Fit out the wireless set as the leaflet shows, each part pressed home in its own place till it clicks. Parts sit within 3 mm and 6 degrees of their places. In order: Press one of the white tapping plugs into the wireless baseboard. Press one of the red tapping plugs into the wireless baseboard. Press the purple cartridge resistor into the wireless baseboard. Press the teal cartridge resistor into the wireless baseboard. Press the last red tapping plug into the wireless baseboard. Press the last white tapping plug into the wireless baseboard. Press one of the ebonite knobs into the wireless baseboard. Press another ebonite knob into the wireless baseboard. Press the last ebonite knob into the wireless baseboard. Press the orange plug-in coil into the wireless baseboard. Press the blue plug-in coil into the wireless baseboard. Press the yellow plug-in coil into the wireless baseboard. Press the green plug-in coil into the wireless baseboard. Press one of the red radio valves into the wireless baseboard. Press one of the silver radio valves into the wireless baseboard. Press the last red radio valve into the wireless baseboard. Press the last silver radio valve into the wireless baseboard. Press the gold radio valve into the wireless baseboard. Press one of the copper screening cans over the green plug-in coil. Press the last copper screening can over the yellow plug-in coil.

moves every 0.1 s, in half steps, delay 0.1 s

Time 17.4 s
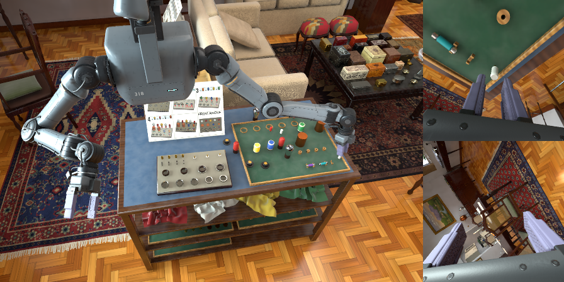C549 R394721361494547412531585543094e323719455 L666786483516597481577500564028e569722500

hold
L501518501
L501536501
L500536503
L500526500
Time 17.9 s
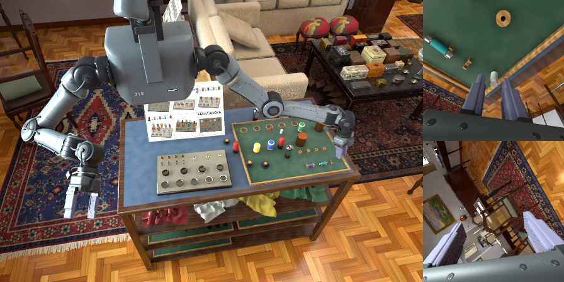C549 R394721361494547412531585543094e323719455 L666791483515597481577500564028e570721501

L500514500
hold
L500500500
hold
L500500500501500501494
L500500500
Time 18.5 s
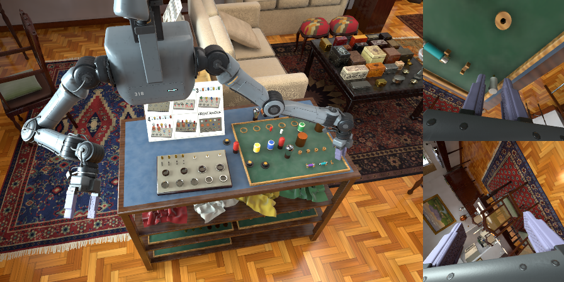C549 R394721361494547412531585543094e323719455 L666794483516597481577500564028e570720502

hold
hold
hold
L500500500500500500494
hold
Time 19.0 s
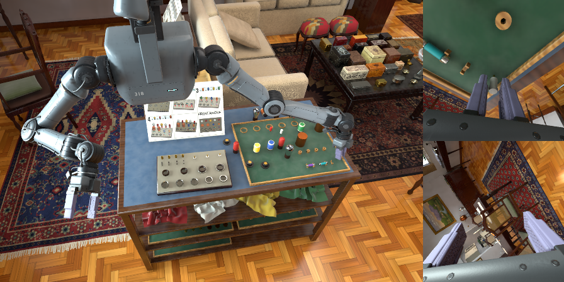C549 R394721361494547412531585543094e323719455 L666794483515597482577500564016e571719501

L500500500500500500494
hold
L500500500500500500496
hold
L500500500500500500496
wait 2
L500480500500500500504
L500460500
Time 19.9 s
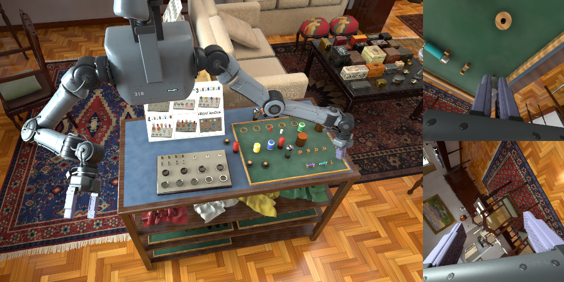C549 R394721361494547412531585543094e323719455 L666793483515597482577500564012e571719501

L500446500
L499442499
L500462500
L500488500
hold
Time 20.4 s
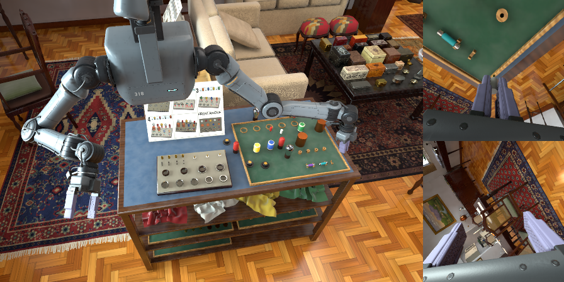C549 R394721361494547412531585543094e323719455 L666781483515597482577500564012e569722500

hold
L488492473500502500500
L475484441
L462488418500502500500
L454494409
L449496406500502500500
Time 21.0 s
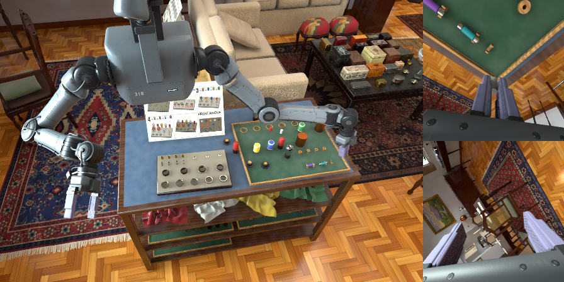C549 R394721361494547412531585543094e323718455 L661779472515597482577500563012e564726495

L444496407
L440498408499504501500
L437500411
L434500414500502500500
L430500418500502500500
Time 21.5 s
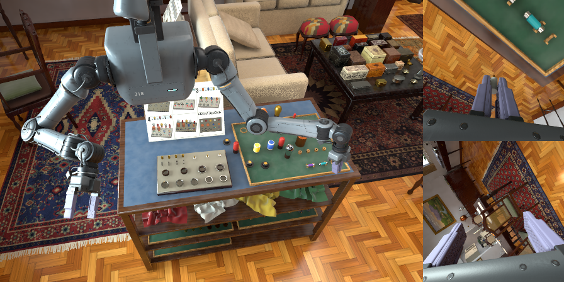C549 R394721361494547412531585543094e323718455 L645778447515597481579500562012e552733485

L427502423
L424502426499504501500
L421500426
L418500429500502500500
L415502434500502500500
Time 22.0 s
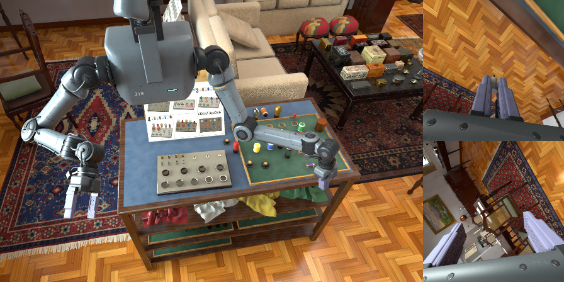C549 R394721361494547412531585543094e323718455 L624778426514597481580500560012e539739480

L412502440500504500500
L409502443
L407502447499502501500
L406502451499504501500
L403500454
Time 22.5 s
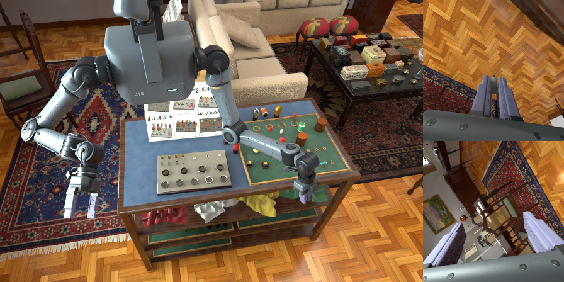C549 R394721361494547412531585543094e323719455 L599778410514597481581500558012e527744480

L400502459500502500500
L398502463501504501500
L396502470
L395500475500502500500
L395500480500504500500
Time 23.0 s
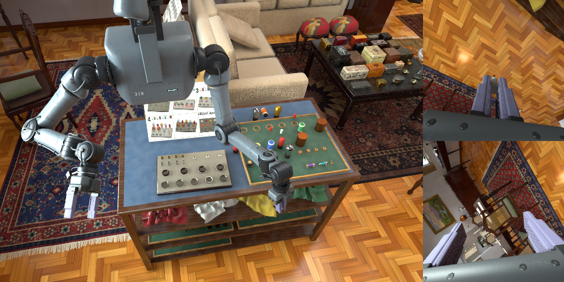C549 R394721361494547412531585543094e323719455 L571778399513597481583500556012e518747485

L394502486
L393502490499502501500
L393502496499504501500
L394502503
L394500509501504501500
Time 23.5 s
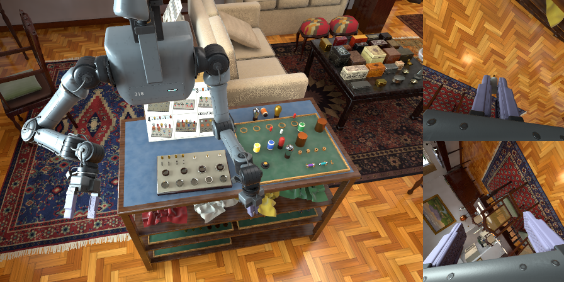C549 R394721361494547412531585543094e323719455 L542779396513597480585500553012e515750492

L393500514
L394502521500504500500
L397502527
L398500531500504503500
L401500537
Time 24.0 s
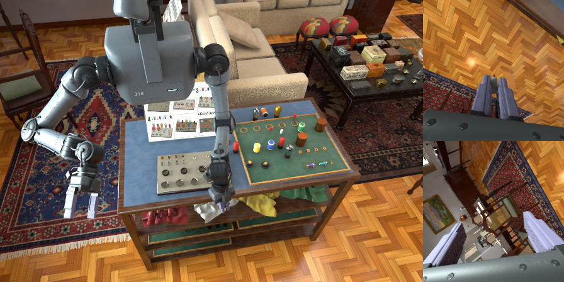C549 R394721361494547412531585543094e323719455 L512779401513597479586499551012e517750499

L402500544501504501500
L407502553500504500500e512498516
L411502557500504500500
L414502563501504501500
L418500568501504501500
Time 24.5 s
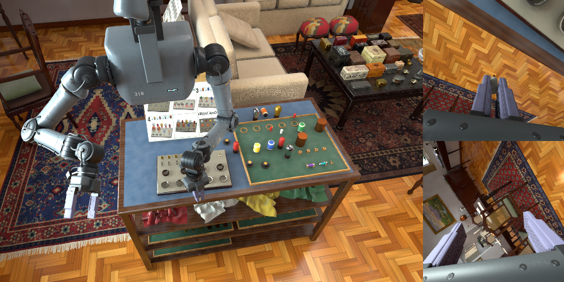C549 R394721361494547412531585543094e323718455 L486779415512597479588500548012e521750503

L423500573500504500500
L429502579500504500500
L434502585501504501500
L443500588501504501500
L451500594501504501500
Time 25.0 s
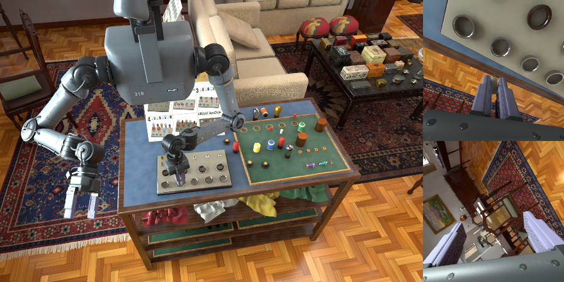C549 R394721361494547412531585543094e323718455 L465779436511597478589500545012e527748504

L459502597500504500500
L468502601501504499500
L476502601503506500500
L488504599501506501500
L498508592500504500500
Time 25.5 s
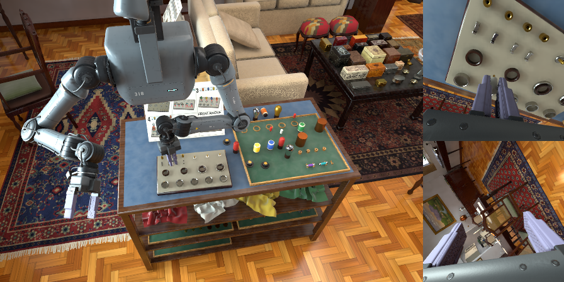C549 R394721361494547412531585543094e323718455 L455779464510597478591500541012e534746503

L504512578
L506514560501502499500
L504518534
L504522513
L503516500
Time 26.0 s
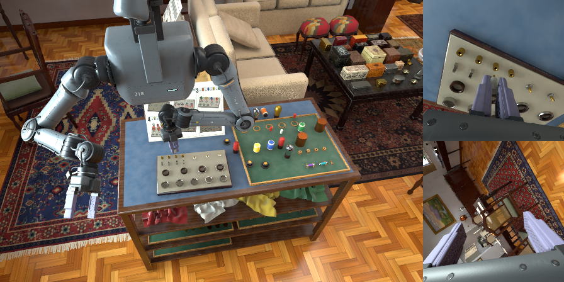C549 R394721361494547412531585543094e323718455 L456783483509597478592500538012e540744501

hold
hold
hold
L500500500500502500500
hold
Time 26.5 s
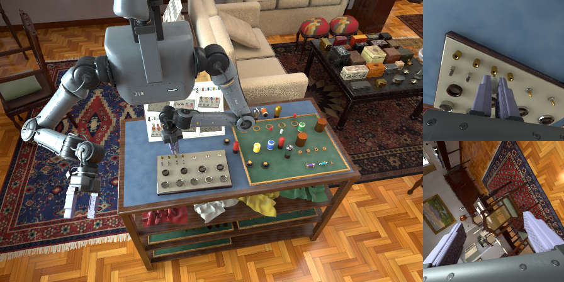C549 R394721361494547412531585543094e323718455 L456785483509597478592500538012e540744501

L500506500
L497512500
L499514501
L500514500
L501514499
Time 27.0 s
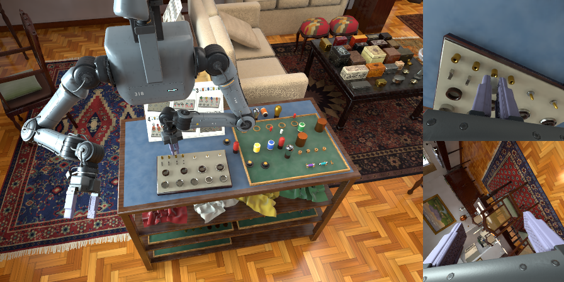C549 R394721361494547412531585543094e323718455 L456788483509597478593500538012e540743500

L500514500
L500518500
L500520500
L500516500
hold
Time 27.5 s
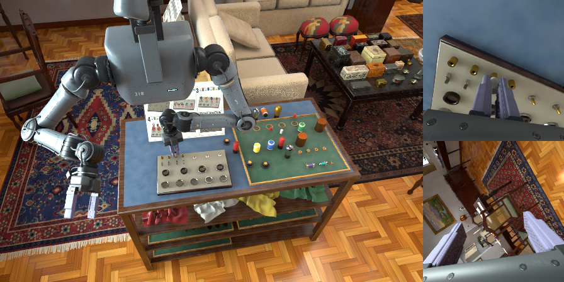C549 R394721361494547412531585543094e323718455 L456790483509597478593500538012e540743499

hold
L500506500
L500498500
hold
L500496500
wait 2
L500498500500500500514
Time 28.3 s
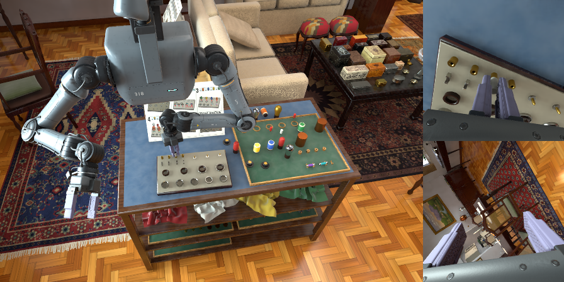C549 R394721361494547412531585543094e323719455 L456790483509597478593500538012e540743500

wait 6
L500500500
hold
hold
hold
hold
L499500501
hold
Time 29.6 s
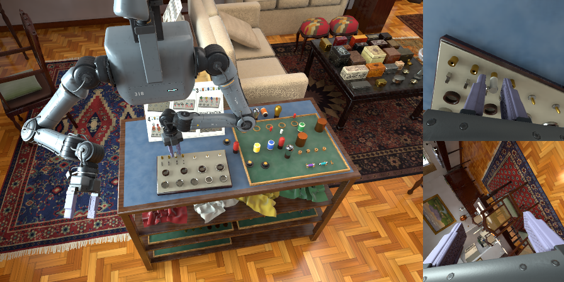C549 R394721361494547412531585543094e323718455 L456790483509597478593500538026e540743500

hold
hold
R500496500e500498500 L500496500
R500482500e500484500 L500482500e500484503
R500466500e503472500 L500466500e500468503
R500454500e510474505 L500454500e500460503
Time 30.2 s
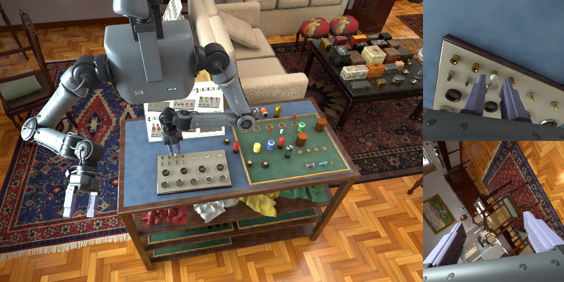C549 R394718361494547412531585543094e323718456 L456787483509597478593500538026e540742500

R500448500e518482508 L500450500e500460503
R501456501e511474506 L501454501e500460503
R500464500e494452497 L501464501e500460500
R499476499e475430488 L500478500e502462496
R499490499
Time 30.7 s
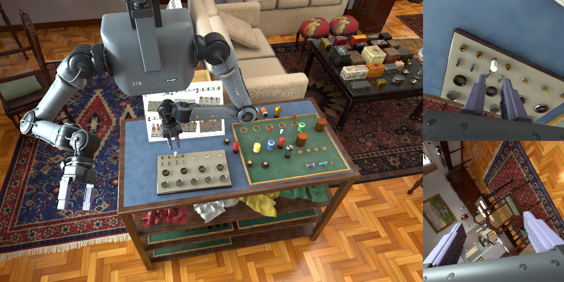C549 R394706361494547412531585543094e325709456 L456775483509597478593500538026e540731501

hold
hold
hold
hold
B500498504
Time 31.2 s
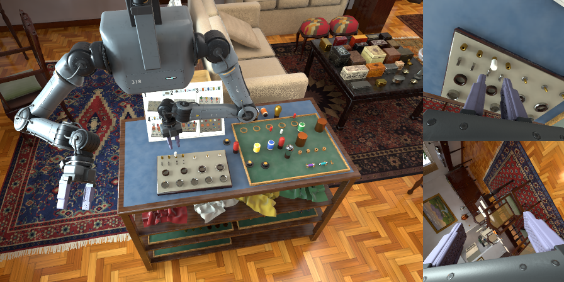C549 R394706361494547412531585543094e323704455 L456775483509597478593500538026e540728500

B500493517
L497500500 B501486534
B502480547
B502479550
B501483542
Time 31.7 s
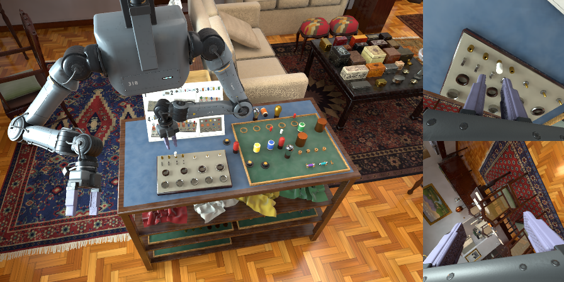C549 R403706355503547412526585546094e323704443 L452775483511597480588500548026e535728508

B500490524
hold
hold
hold
hold
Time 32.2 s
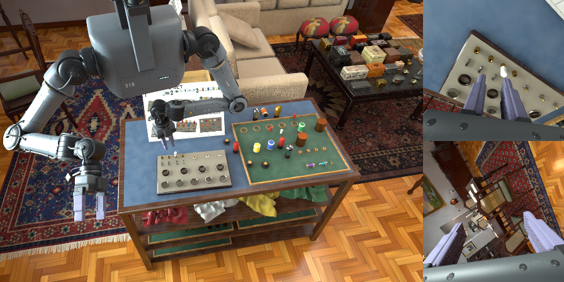C549 R409706352509547412523585548094e323704433 L449775483513597480585500553026e530728514

hold
L505490473500490500500
L514480441500480503500
L524482420501474504500
L538488408500472503500
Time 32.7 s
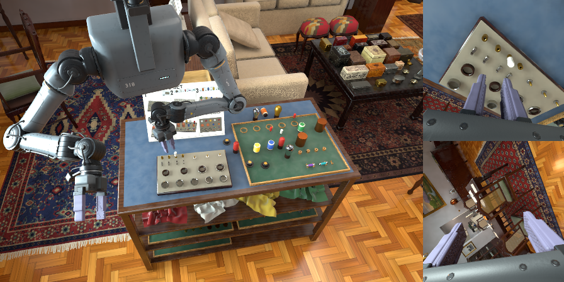C549 R409706352509547412523585548094e323704433 L451772475513597482579501561026e528729516

L549494406498470504500
L556498407498470504500
L566498415498472504500
L574498421498472504500
L582500430500472503500
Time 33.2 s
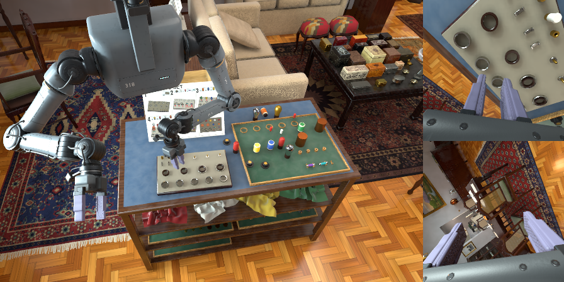C549 R409706352509547412523585548094e323704433 L466771450513598486559503580026e522731521

L587500436499474501500
L591500443499474501500
L598500450499474501500
L601500459499476501500
L603498464500476503500
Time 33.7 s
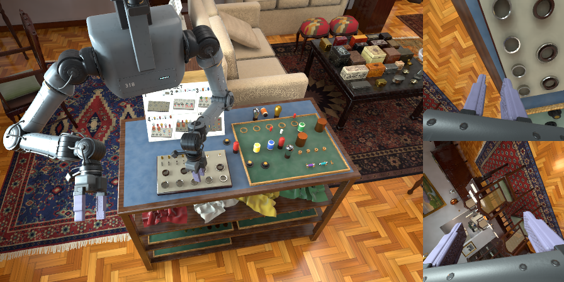C549 R409706352509547412523585548094e323704433 L491771434514599490537505593026e515733523

L606498473498476504500
L605500482499478501500
L608500490500478500500
L611498496499478501500
L609498503499478501500
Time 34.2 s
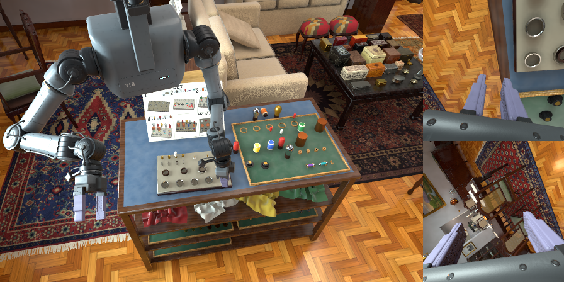C549 R409706352509547412523585548094e323704433 L520771428512599492516506599026e508735521

L607500513500478503500
L607500518500478503500
L605500525501478501500
L603498532500480500500
L602498539500480500500
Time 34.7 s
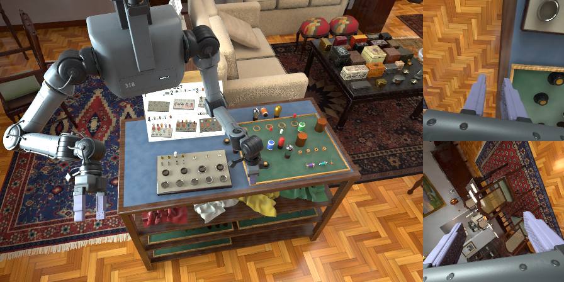C549 R409706352509547412523585548094e323704433 L549771433510599495495506600026e506736516

L597498546501480501500
L596498550500480503500
L593500556499482501500
L588500560500482500500
L584500567501480501500
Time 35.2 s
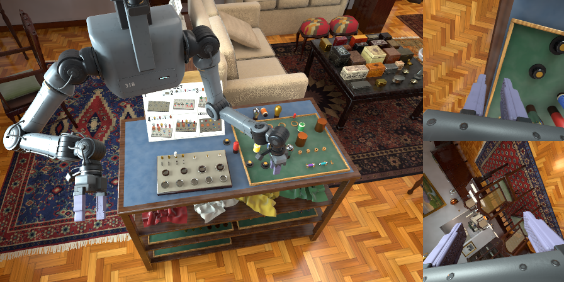C549 R409706352509547412523585548094e323704433 L576771447509600496477506597026e508735511

L582498571501480501500
L576498577501482501500
L572498581501482501500
L566500583501482501500
L563500589501484501500
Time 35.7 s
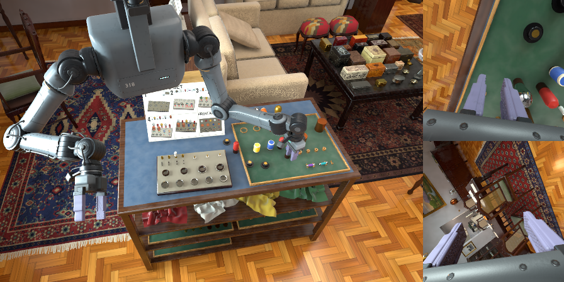C549 R409706352509547412523585548094e323704433 L597770467507600498459505591026e515734510

L557498591500484503500
L553498593500482503500
L550498595500482500500
L546500599501484501500
L538502603501484501500
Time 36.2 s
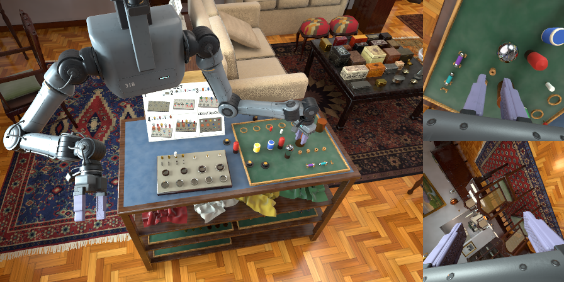C549 R409706352509547412523585548094e323704433 L613770493505600499445504584026e523731512

L533502603501484501500
L526504604501484501500
L523504604501484501500
L518506605501484501500
L514510607501484501500
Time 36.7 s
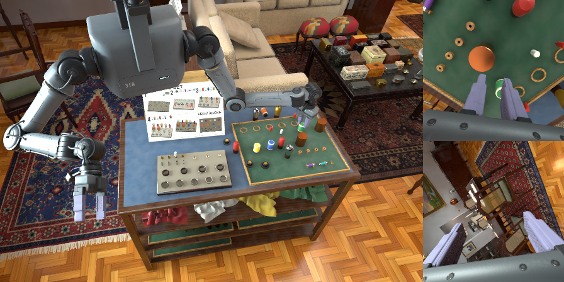C549 R409706352509547412523585548094e323704433 L621771521503600500433502574026e530728518

L507516608500484503500
L503520606500484503500
L499526599501484501500
L495534586501486501500
L493540563501488501500
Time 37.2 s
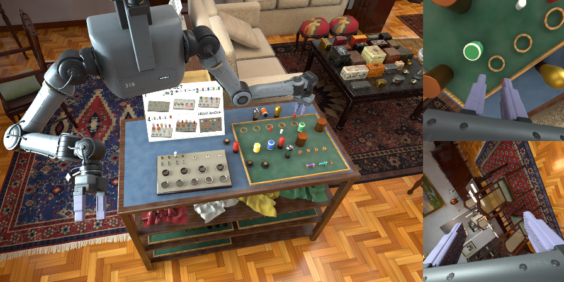C549 R409706352509547412523585548094e324704433 L623777550501600500423501563026e535725525

L495544542501490501500
L498538521503492500500
L498528504
L499516499
hold
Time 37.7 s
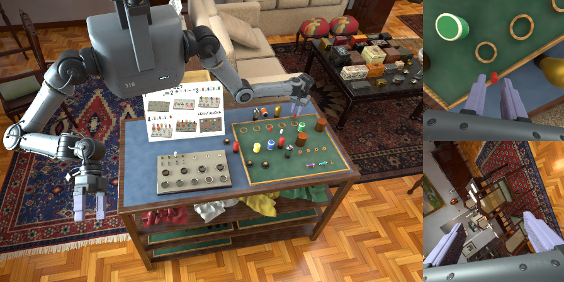C549 R409706352509547412523585548094e323704433 L622786558500600501418500558026e538723527

hold
hold
L500518503497500500500
L501534504
L500534503
L500526500
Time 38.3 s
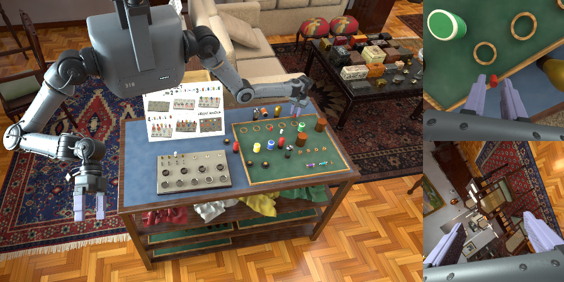C549 R409706352509547412523585548094e323704433 L622791558500600499418500558026e539722527

L500514500
hold
L500500500
hold
L499502499500500500494
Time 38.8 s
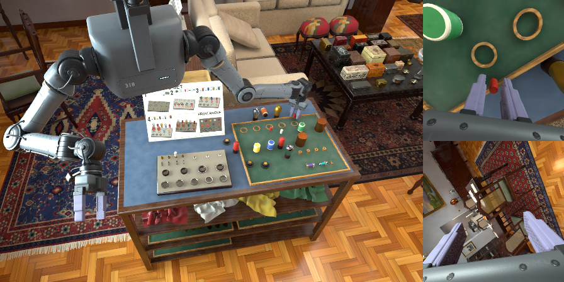C549 R409706352509547412523585548094e323704433 L622794558500600500418500558026e539722527

L500500500
hold
hold
L500500500500500500494
hold
L500500500500500500494
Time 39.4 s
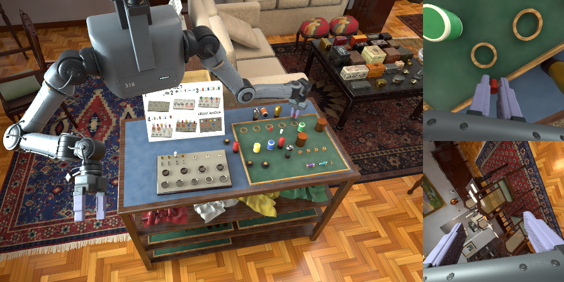C549 R409706352509547412523585548094e323704433 L622794558500600500418500558016e539722527

hold
L500500500500500500496
hold
L500500500500500500496
hold
L500500500500500500504
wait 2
L500480500
L500460500
L501444501
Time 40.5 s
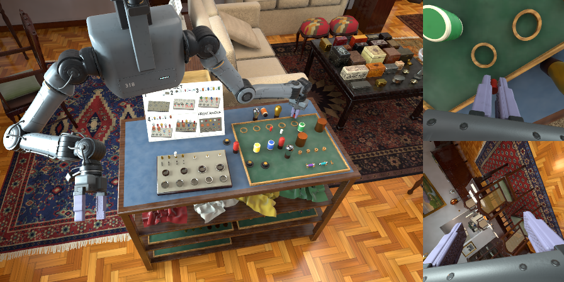C549 R409706352509547412523585548094e323704433 L622792558500600500418500558012e539722527

L500442500
L500462500
L500488500
hold
hold
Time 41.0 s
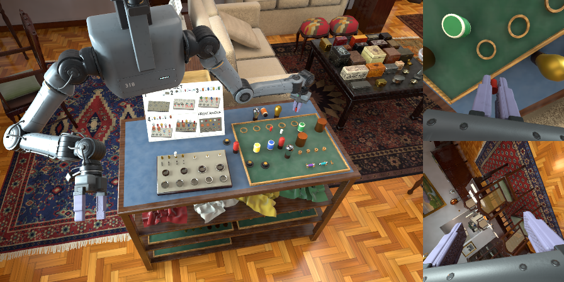C549 R409706352509547412523585548094e323704433 L622782558500600500418500558012e537723528

hold
L501474483500502500500
L501448463500504500500
L503448435500506500500
L501458412499506501500
L497470397499506501500
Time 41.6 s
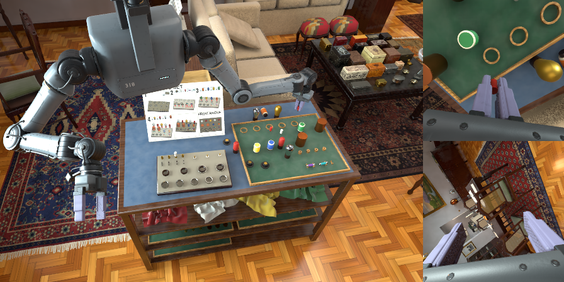C549 R409706352509547412523585548094e323704433 L622773550501600500420500560012e536724527

L491480394499508501500
L487486395500508500500
L482490395500508500500
L477494396499508501500
L472498396499506501500e477512469
